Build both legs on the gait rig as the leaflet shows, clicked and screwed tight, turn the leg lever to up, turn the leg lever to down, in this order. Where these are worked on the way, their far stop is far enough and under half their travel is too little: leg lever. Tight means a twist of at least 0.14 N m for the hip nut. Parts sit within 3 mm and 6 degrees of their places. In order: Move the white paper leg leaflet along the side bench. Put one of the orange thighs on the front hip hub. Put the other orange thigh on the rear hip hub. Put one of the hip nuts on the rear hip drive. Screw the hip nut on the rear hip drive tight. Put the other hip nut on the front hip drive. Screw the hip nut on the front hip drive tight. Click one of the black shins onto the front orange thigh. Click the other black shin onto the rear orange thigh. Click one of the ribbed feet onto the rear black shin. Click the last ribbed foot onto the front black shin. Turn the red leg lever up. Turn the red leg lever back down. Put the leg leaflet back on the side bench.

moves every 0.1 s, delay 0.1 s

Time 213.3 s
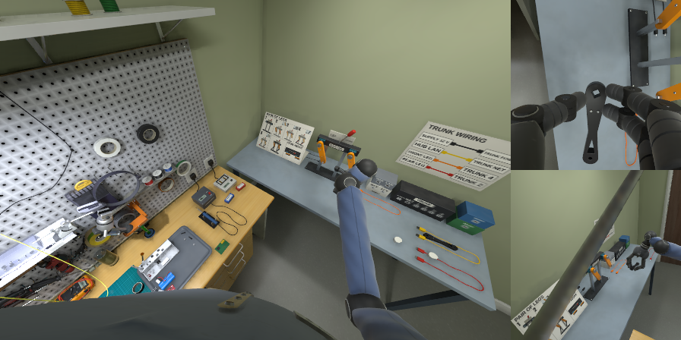C546 R614680398507591541569465564022t500476676i515522678m485520677e596679265

R493489504
R498497501501501500500
hold
hold
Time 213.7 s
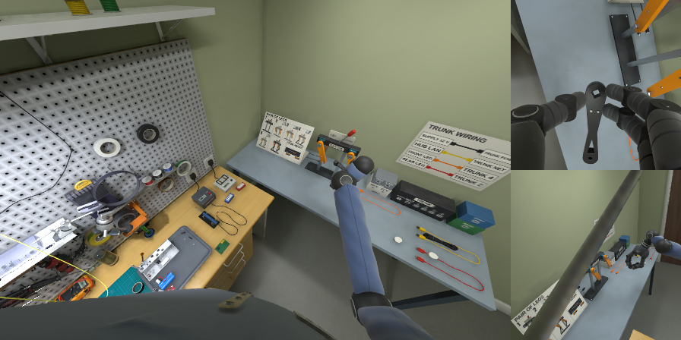C546 R612676400509589545575464556022t500476676i515522678m485520677e597679265

R494489504504507501500
R489481509508514503500
R486477511510517503500
R486479512510516503500
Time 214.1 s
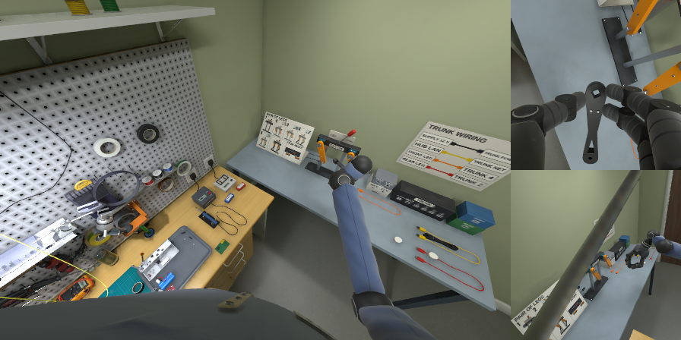C546 R610673402512587549581463546022t500476676i515522678m485520677e599678266

R487481512510516503500
R488483513511515503500
R489485514512515502500
R487487514513515503500
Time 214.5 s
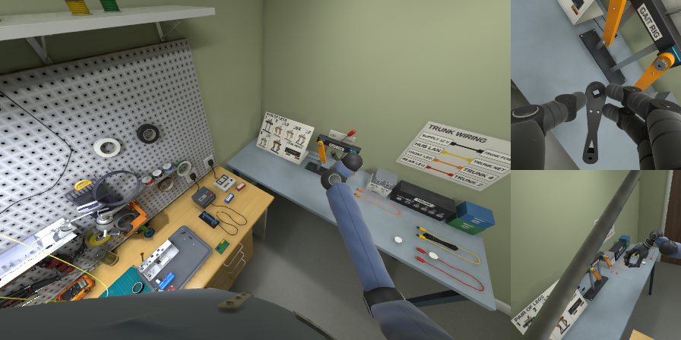C546 R606666407521579557590462520022t500476676i515522678m485520677e608674269

R488488514513515503500e496499506
R488491513513514503500e484503507
R490493514514513502500e465511505
R489495515514513503500e446520500
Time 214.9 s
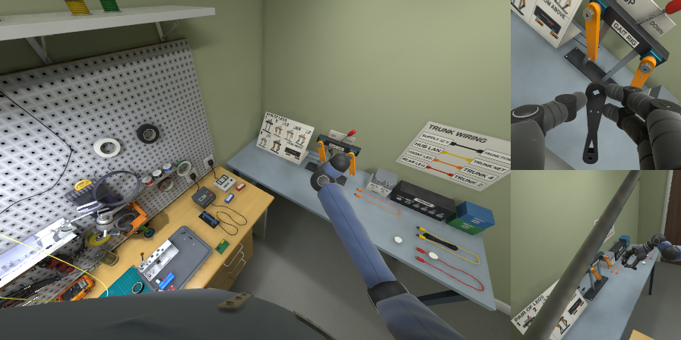C546 R603662414531569565593464493022t500476676i515522678m485520677e610671273

R490498514515513502500e446520494
R490502514515513502500e451518490
R492506515516512502500e460516487
R494508515517511503500e468512487
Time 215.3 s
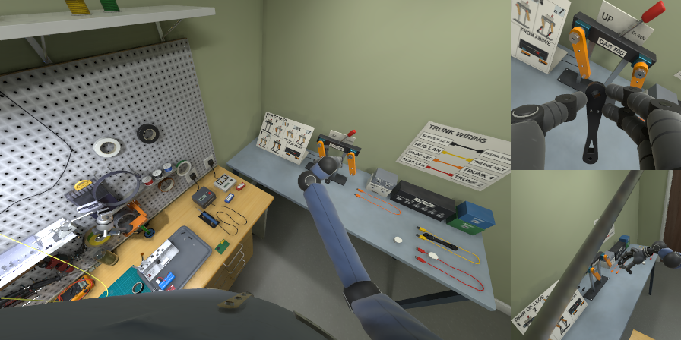C546 R599661421542556571591474467022t500476676i515522678m485520677e588679271

R494513515517511503500e474511486
R494516516518510503500e478508488
R496520516518509503500e482507489
R497524516518508503500e485506491
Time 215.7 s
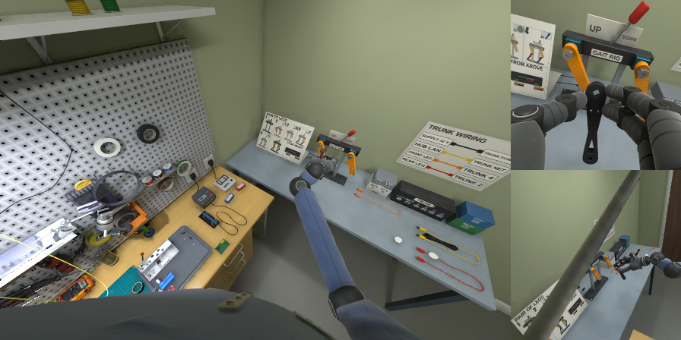C546 R598666428550543575586487450022t500476676i515522678m485520677e580682268

R499528517518507504500e487504493
R500533517519506505500e487503495
R502539518519505505500e488502498
R503543518519504505500e489501502
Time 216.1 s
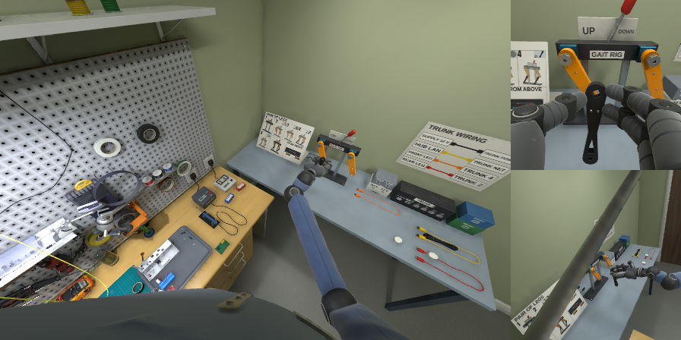C546 R598679436558525578579510439022t500476676i515522678m485520677e572684266

R505546518518503506500e490499506
R507548518518501507500e490497510
R510546518517500507500e492495514
R511541517515498507500e495493518
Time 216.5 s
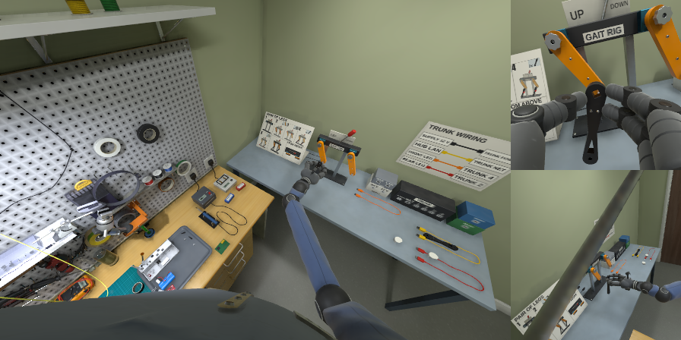C546 R601697445560510580574533441022t500476676i515522678m485520677e568682270

R510529516512497506500e498493517
R509516513509497505500e500493515
R505507507505498503500e501496510
Re501498505
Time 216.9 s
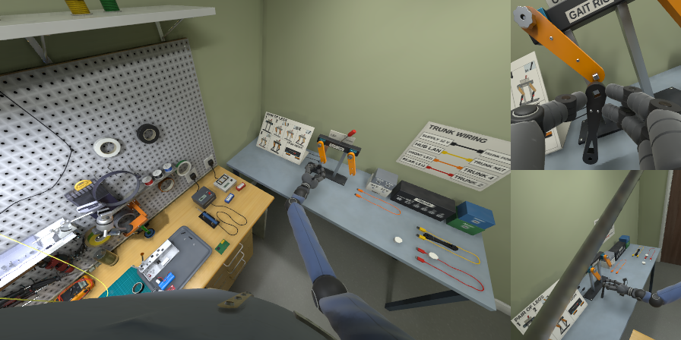C547 R605708451557501582572548450022t500476676i515522678m485520677e567680275

hold
hold
R501494499
R503489500499500499500
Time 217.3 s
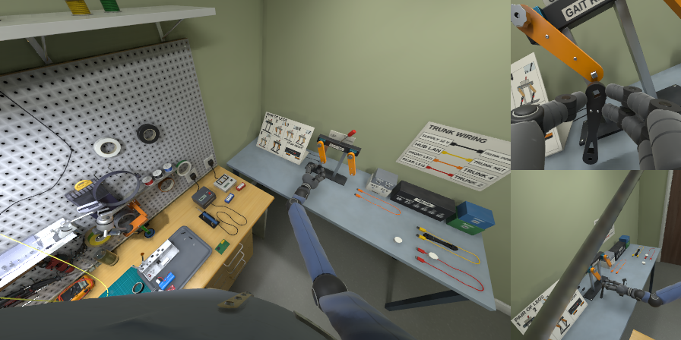C546 R605708451557501582572548450022t500476676i515522678m485520677e568680275

R504487501499501498500
R503489501499501498500
R502492502
R502494502
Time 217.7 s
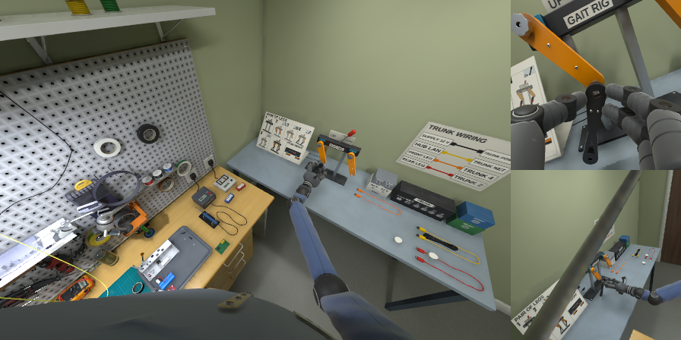C546 R607704452557501582573546449022t500476676i515522678m485520677e569680275

R503496504
R503497505
R503499506
R502500506
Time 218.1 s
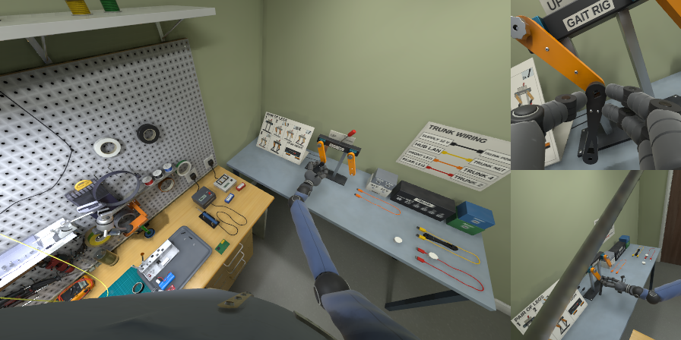C546 R609703454557501582573546449022t500476676i515522678m485520677e569679276

R502500505
R502498504
Rt500529487i500475490m500477490
hold
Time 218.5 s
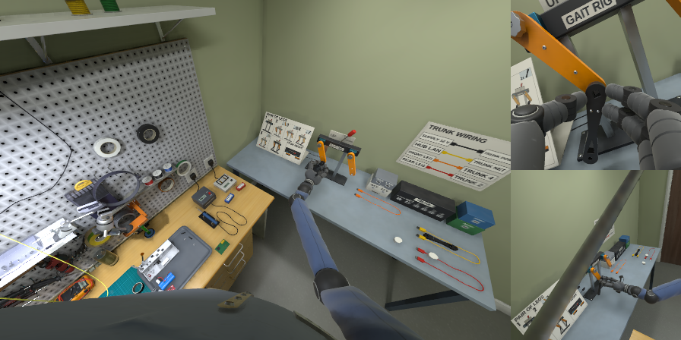C547 R610703456557500582573546449022t500476676i515522678m485520677e569678279

hold
R502498502e506497506
R503498505
R504498506
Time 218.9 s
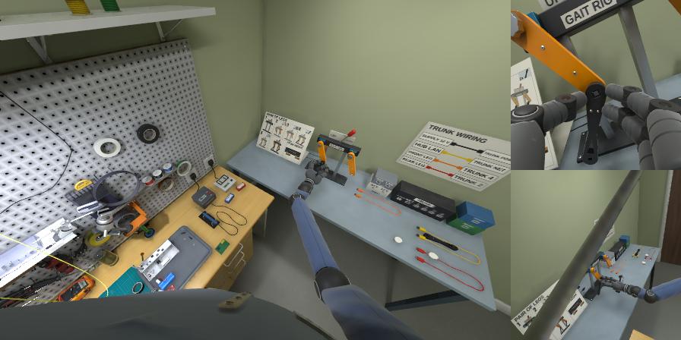C546 R611703457557501582573546449022t500476676i515522677m485520677e571677280

R503498505
R505498508
R506498509
R506498509t500529487i500476491
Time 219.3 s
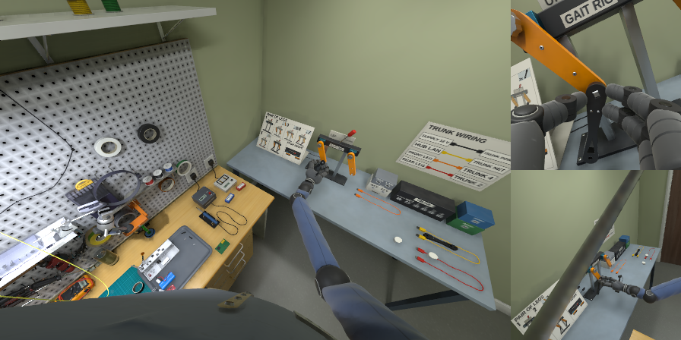C546 R612703458557500582573546450022t500477675i515522677m485520677e571677282

hold
hold
R503498504
R500498500
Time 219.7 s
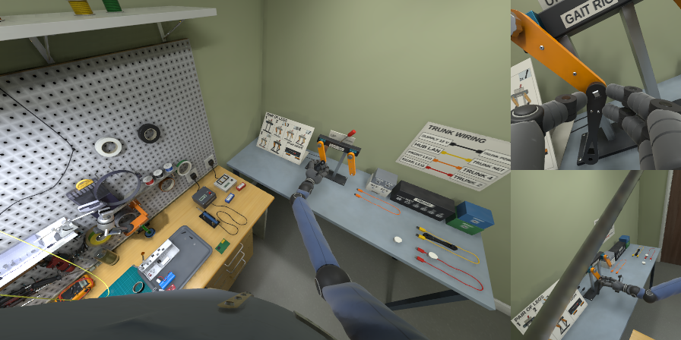C546 R612703459557500582573546450022t500477675i515522677m485520677e572677283

R498498497
R496498495
hold
R497498496
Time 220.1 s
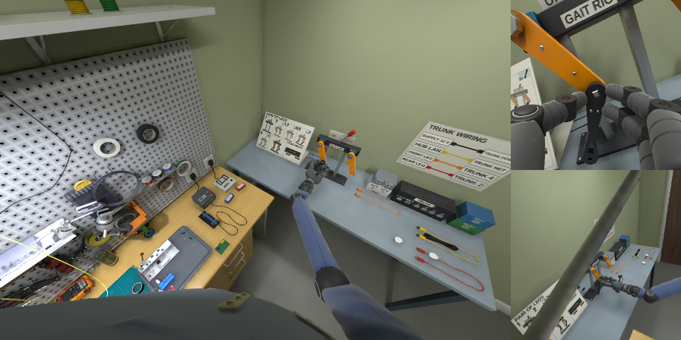C547 R611703457557500582573546449022t500476676i515522678m485520677e570677279

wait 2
Rt500515494i500488496m500488496
Rt500499500i500499500m500499500
Rt500499500i500501500m500501500
Rt500498500i500503500m500503500
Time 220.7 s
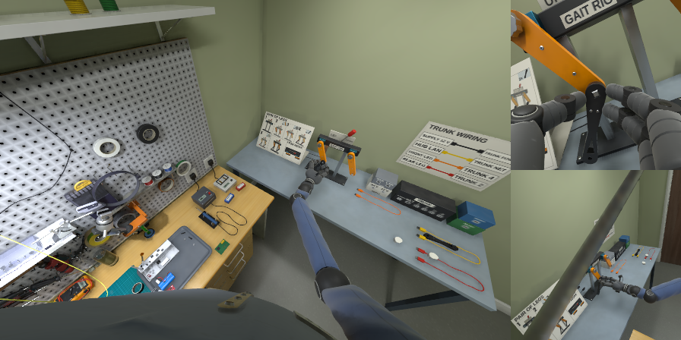C547 R611703456557501582573546449026t500474676i515523678m485521678e570678279

Rt500497500i500504500m500504500
Rt500492500i500508500m500510500
Rt500494500i500507500m500509500
Rt500495500m500507500
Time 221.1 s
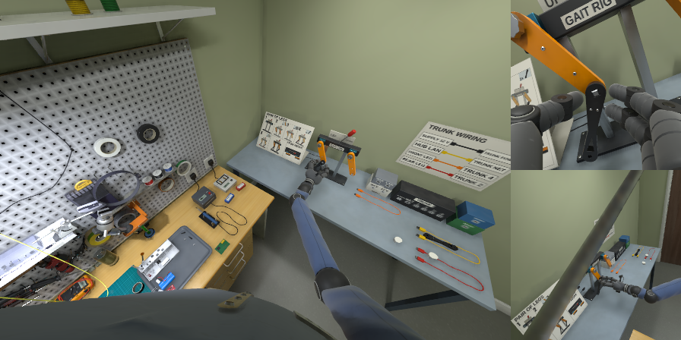C546 R611703456557501582573546449036t500469676i515528678m485527678e570678279

Ri500503500m500504500
hold
R496498496
R493498491
R489498485499500500500
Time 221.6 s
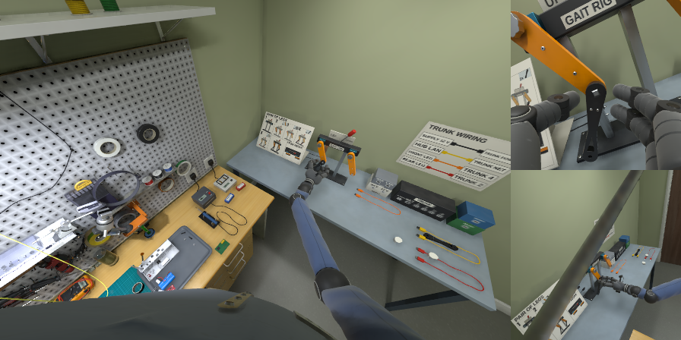C547 R610703455557501582573546449044t500466676i515532678m485532678e570679277

R486498480498500500500e499508483
R488498481494500499500
R496496486488501498500
R505494489483501498500
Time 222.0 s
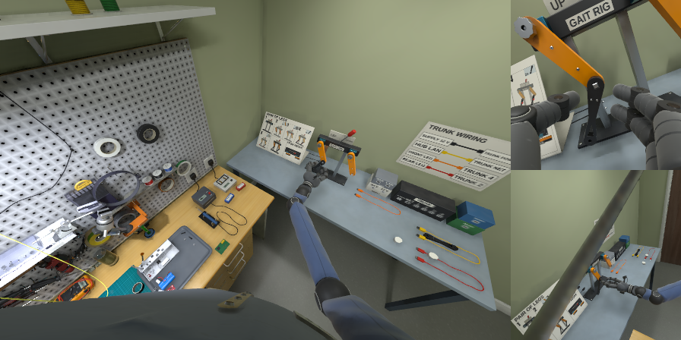C546 R606703449557504582573543447044t500466676i515532678m485532678e570682271

R510493488481501498500
R514493484481500498500e516501493
R516492481481499499500e519500493
R520491479481499499500e521500493
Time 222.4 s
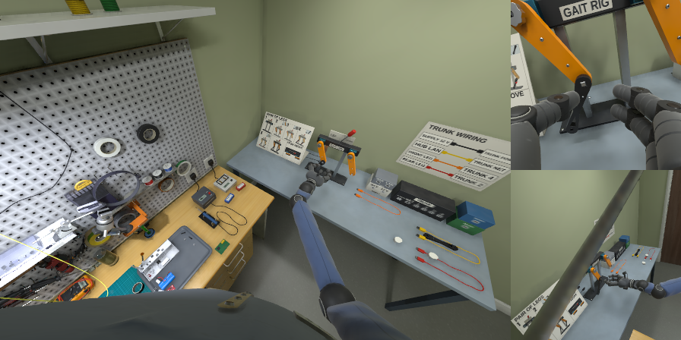C546 R610702443558523578574526437044t500466676i515532678m485532678e574683267

R521490478481498499500e522499494
R525490476481497499500e525498495
R527490475481497500500e527497495
R530491474481496499500e530496495
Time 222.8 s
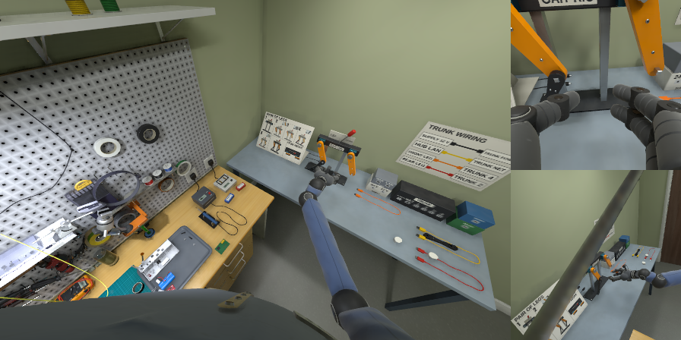C546 R621699433556544570576504436044t500466676i515532678m485532678e586683263

R531490473481495499500e533494494
R533491472482494499500e534493492
R536491471482493499500e535493491
R537493470482493499500e531494489
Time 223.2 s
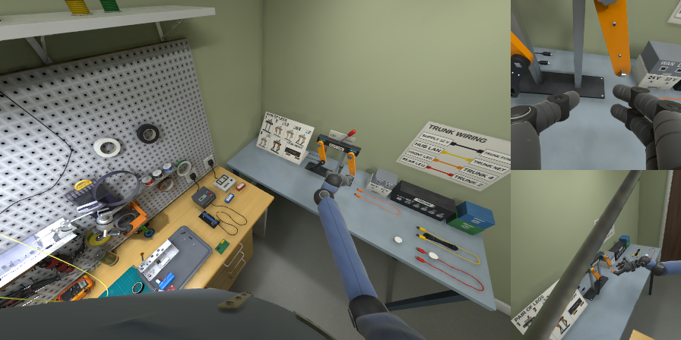C546 R632696423553559562581489442044t500466676i515532678m485532678e597681260

R538493470482492499500e524495488
R540495470483491500500e514498488
R540496470484490500500e504502490
R541497469484489499500e495504493
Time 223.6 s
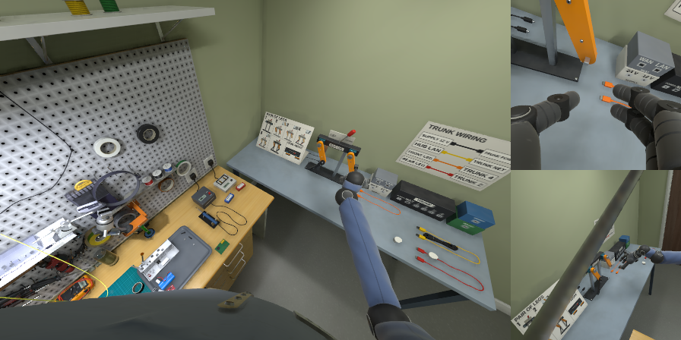C546 R650695409546573550587473459044t500466676i515532678m485532678e608679253

R542499469485488499500e488504499
R542501470485488500500
R542503471486487500500
R543503471486487500500
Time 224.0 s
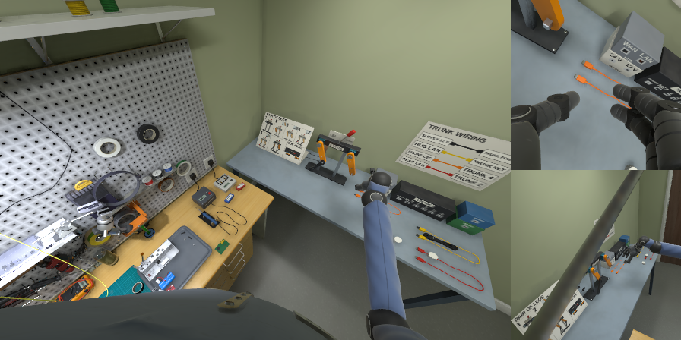C546 R668696397538583541592466482044t500466676i515532678m485532678e603681254

R544505471487487500500
R545506472487486500500
R544508472488486501500
R545508472488486502500
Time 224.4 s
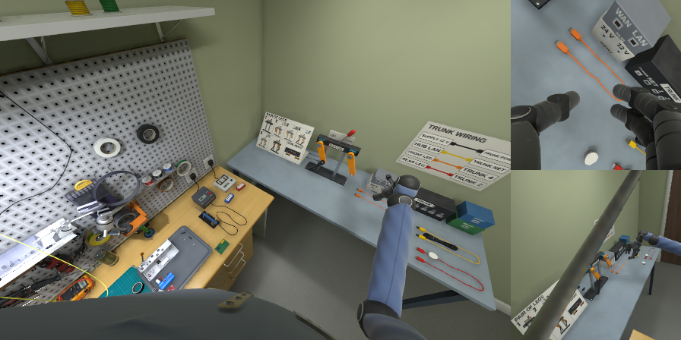C546 R687699385530590532594466508044t500466676i515532678m485532678e601680260

R544509472488486502500
R546509473489485502500
R545511473489485502500
R545512472490485503500
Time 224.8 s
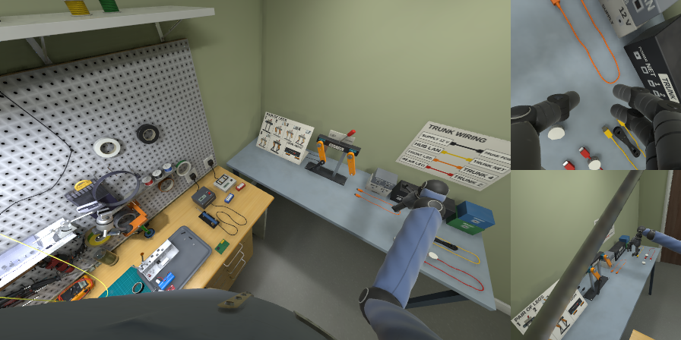C546 R703703375522595524591471530044t500466676i515532678m485532678e604676266

R544512473490485503500
R543513474491484504500
R541512475491484504500
R539512476492484504500
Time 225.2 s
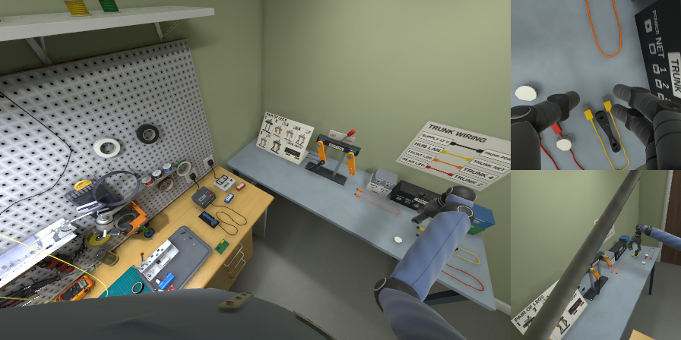C546 R722710364513598514582482554044t500466676i515532678m485532678e617669271

R534513478493484503500
R529513481493483503500
R522511486494484503500
R515509490496486503500
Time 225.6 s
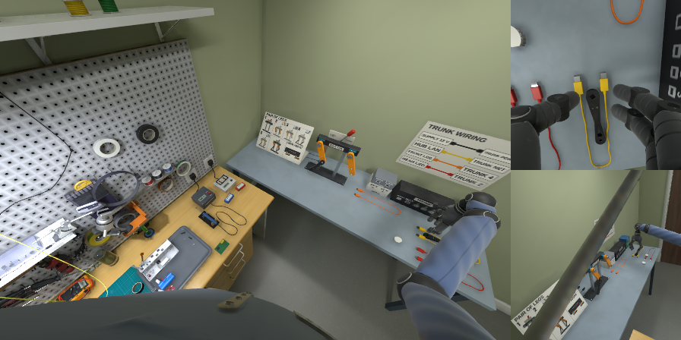C546 R737717355505600505567493574044t500466676i515532678m485532678e631659273

R507506494497489502500
R502503497498493501500
hold
R499498499500499500500
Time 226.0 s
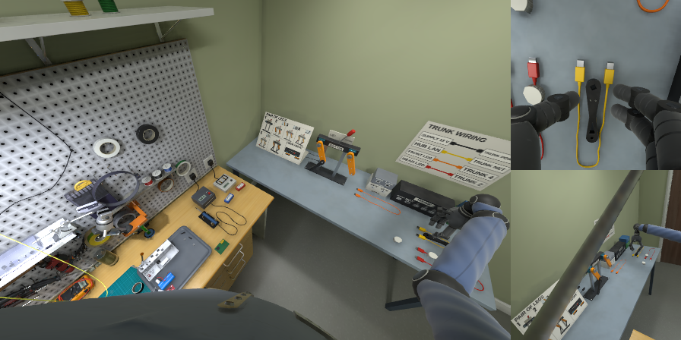C546 R741721352500600500554500584044t500466676i515532678m485532678e638654273

hold
hold
R505506495t500504500i500496500m500496500
R510514490500499500500
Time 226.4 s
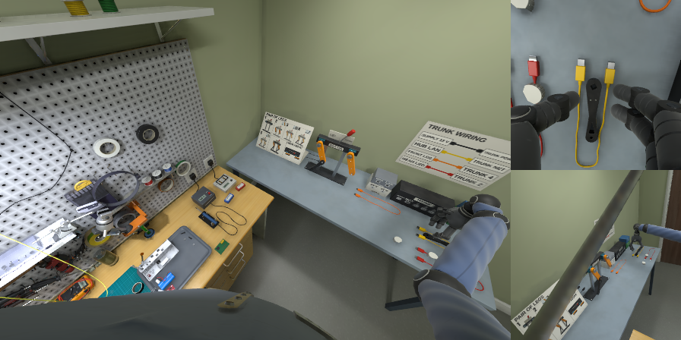C546 R741721352500600500554500584044t500466676i515532678m485532678e640653273

R511517488t500500501i500499500m500499500
R509517490t500506499i500494499m500495499
R505515493t500501500i500499500m500499500
R501513497501499500500t500506498i500495499m500496499
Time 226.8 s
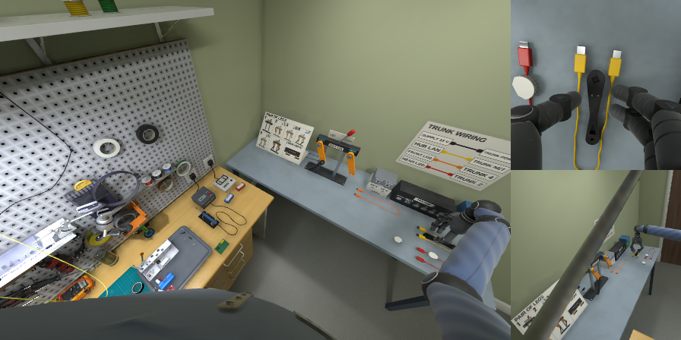C546 R746729348500600500553500585035t500471676i515528678m485528677e644651271

R498510499t500499501i500501501m500501501
R498506499
R498503499i500502500m500501501
Rt500499500i500501500
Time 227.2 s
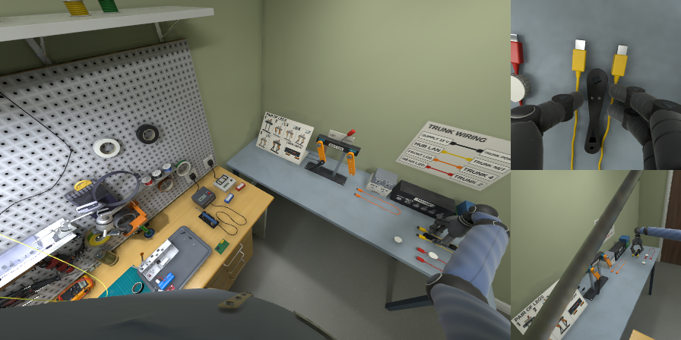C546 R746734348499600500552500585034t500471677i515528678m485528678e644651270

hold
hold
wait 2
R498496500
hold
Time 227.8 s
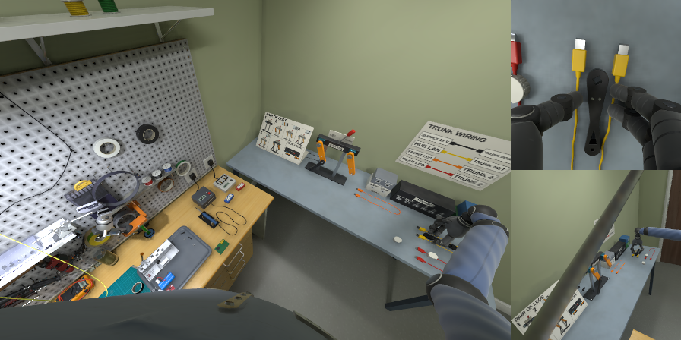C546 R746734348500600501552500585035t500470676i515528678m485528678e644651270

hold
hold
Rt500505500i500495500m500495500
hold
Ri500495500m500495500
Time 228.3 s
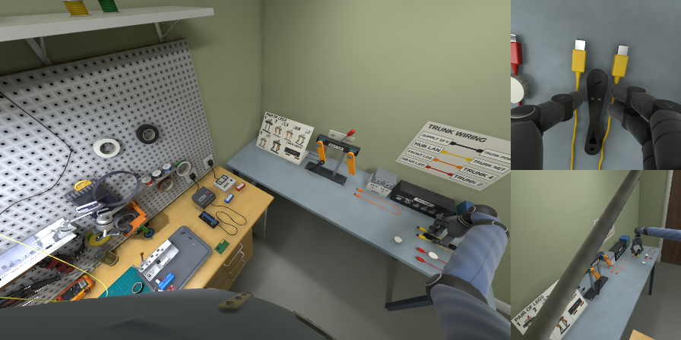C546 R746734348500600501552500585031t500473676i515526678m485526678e644651270

Rt500505500i500495500m500495500
Rt500505500i500495500m500495500
Ri500494500m500495500
Rt500499500i500500499m500495500
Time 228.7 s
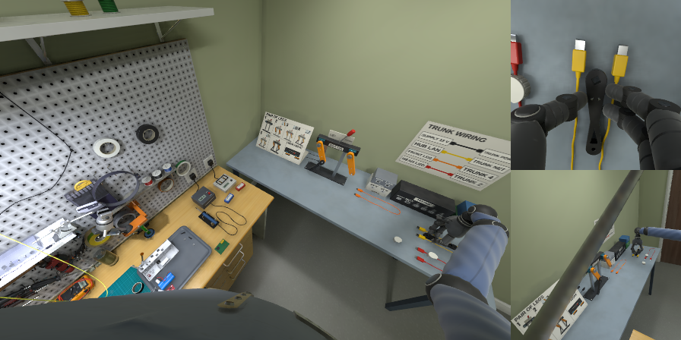C546 R746734348500600501552500585022t500477677i515522679m485520678e644651270

Rt500501500i500498499m500499500
Rt500507498i500494498m500496499
Rt500513495i500490497m500494497
Rt500516494i500488496m500490496
hold
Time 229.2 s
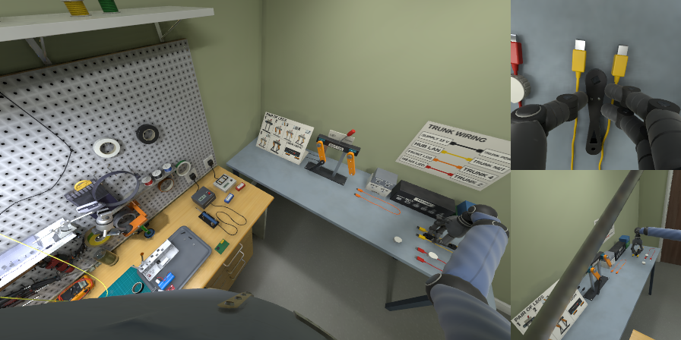C546 R746734348500600501552500585018t500479676i515521678m485518678e644651270

Rt500511496i500490497m500492497
Rt500507498i500493498m500495498
R499496499t500505499i500495499m500497499
R499494499
R498489499
R498484500t500506498
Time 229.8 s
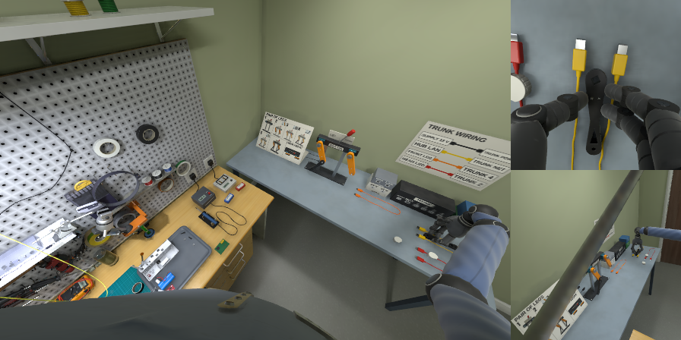C546 R746733348500600501552500585019t500478677i515521678m485518678e644651270

R498480500
R498477500t500504499i500496499m500497499
R498480499t500500501i500498501m500499501
R499489499t500502502i500497501m500497501
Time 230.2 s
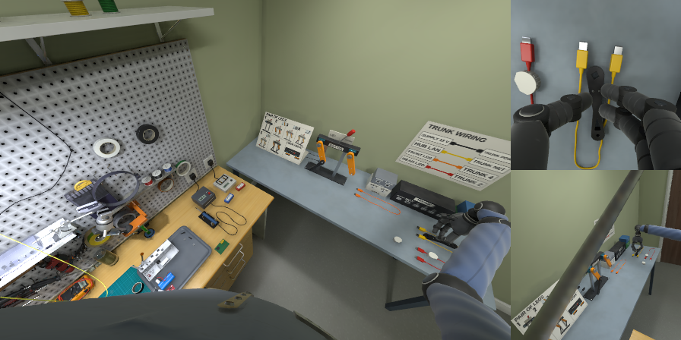C546 R746724348500600501552499585008t500485675i515515677m485515677e642652271

R499496499i500497501
Rt500504500i500495500m500496500
Rt500505500i500495500m500495500
Rt500506500i500495500m500495500
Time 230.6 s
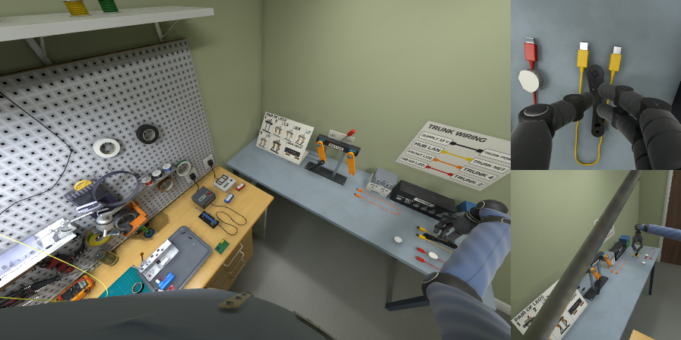C546 R746724348500600501552500585003t500487677i515512678m485512678e642652271

Rt500502500i500499500m500499500
R499499499t500489500i500511500m500511500
R499500498t500483500i500516500m500516500
R500501498500501500500
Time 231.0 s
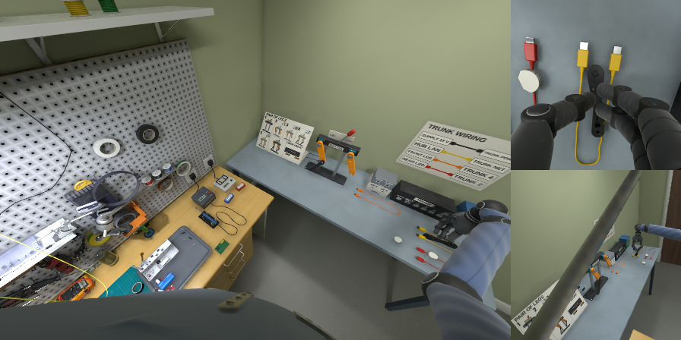C546 R747724347500600501552500585013t500481677i515517678m485517678e643652271

R500502499
R500502499499501499500t500498500
R499502499499501499500
R498503499
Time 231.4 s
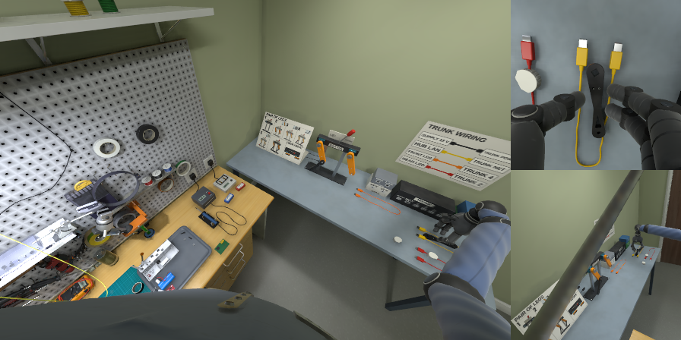C546 R747726347500600500554500584028t500474677i515524678m485525678e643651271

R498505499
R499507499
R499508499
R499507500
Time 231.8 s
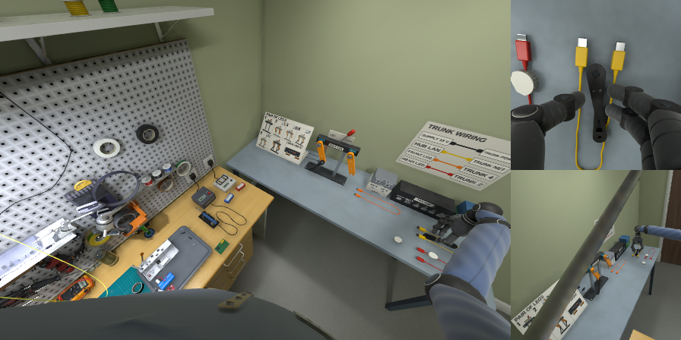C546 R747729347500600499554500584028t500474677i515525678m485525678e644651270

R498506499
R499505499
R499505499
R499504500
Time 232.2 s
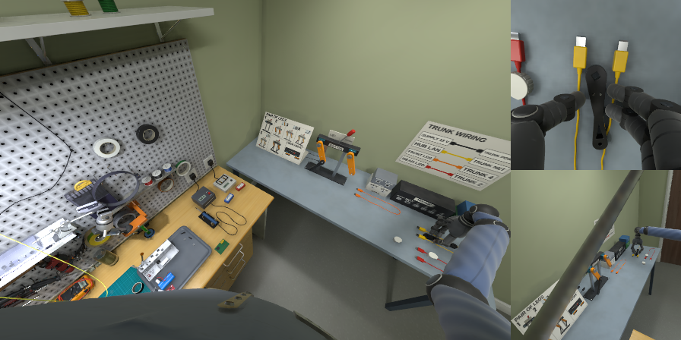C546 R747733347500600499554500584028t500474677i515525678m485525678e644651270

R498503500
R498502499
hold
hold
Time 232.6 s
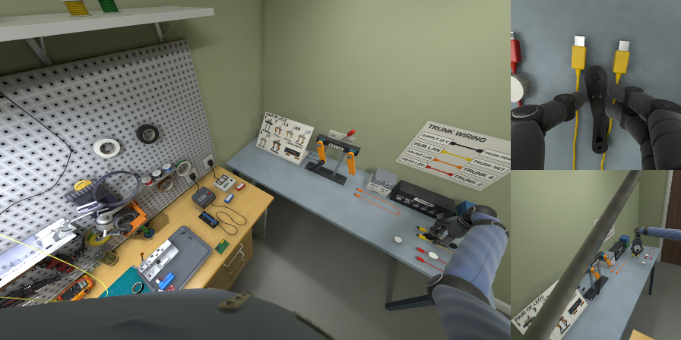C546 R747734347500600499554500584028t500474677i515525678m485525678e645650270

Rt500501500i500499500m500499500
Rt500505500i500495500m500495500
hold
Rt500505500i500495500m500495500
Rt500501500i500499500m500499500
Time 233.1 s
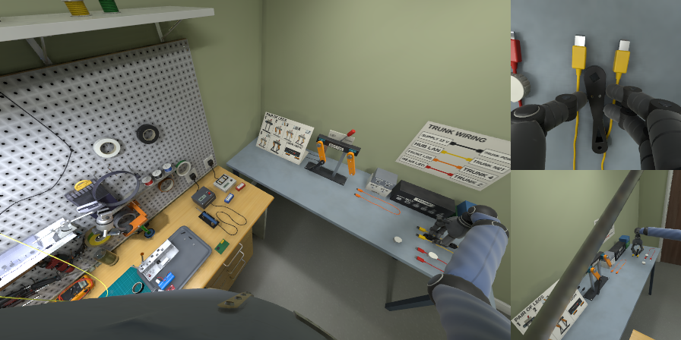C546 R747734347500600499554501584023t500477677i515522678m485522678e645650270

Rt500513495i500491496m500491496
Rt500524490i500482493m500482493
Rt500531484i500476490m500476490
Rt500530485
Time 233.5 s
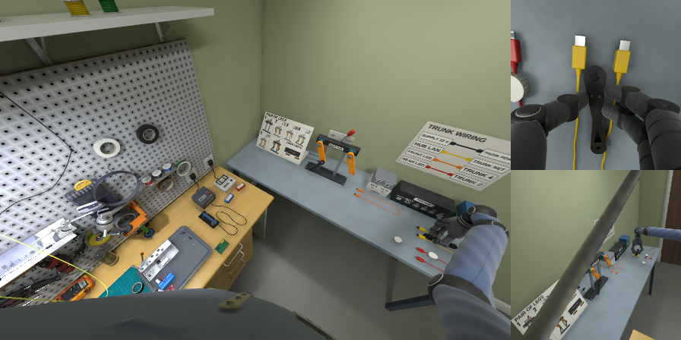C546 R747734347500600499554501584018t500479676i515520678m485520677e645650270

R498497500
R498494500
R498488500t500526488i500478492m500479492
R499482499t500521491i500482494m500484494
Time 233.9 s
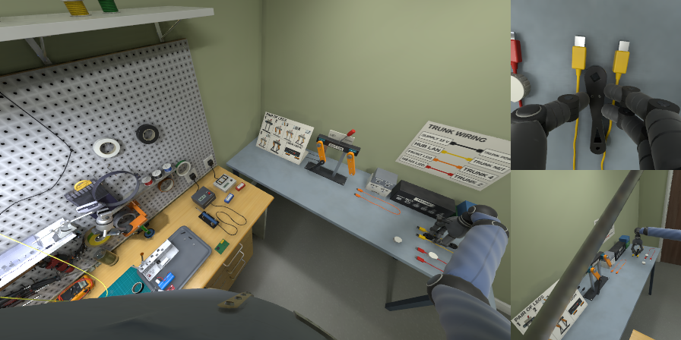C546 R747734347500600499554500584017t500480676i515520677m485519677e645650270

R498478499t500520491i500483494
R498475499
R498480500t500522491i500482493m500483494
Rt500525489i500479492m500481493
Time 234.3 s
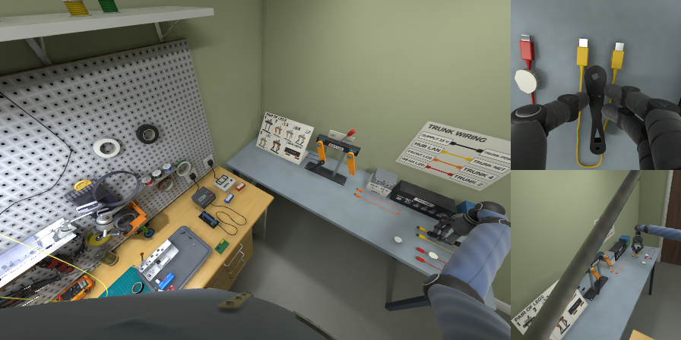C546 R747725347501600500554500584018t500479676i515520678m485519677e643652270

Rt500524489i500480492m500482493
Rt500521491i500483493m500484494
hold
R498497500501503500500
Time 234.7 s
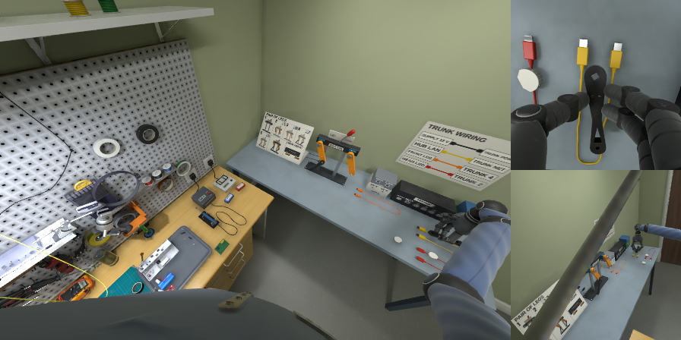C546 R747724347500600500554500584018t500479676i515520678m485519678e643651271

R496497501503506499500
R492498503504510498500
R486498506505513498500
R479497511506515498500t500522490i500482493m500483493
